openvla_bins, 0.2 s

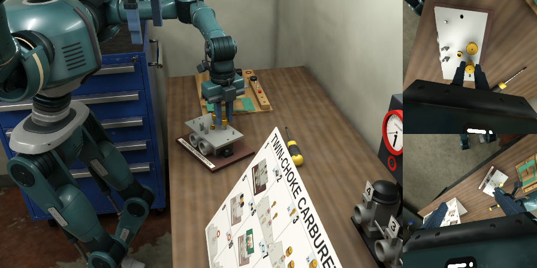R -116 -228 854, 5 84 54, 26 -53 80, 110. L 64 -43 1118, 6 83 55, 90 -28 34, 22. Base. Camera 674, -5 -84 -54

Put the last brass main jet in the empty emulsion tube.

128 128 128 128 128 128 255 128 128 128 128 128 128 85 128 128 128
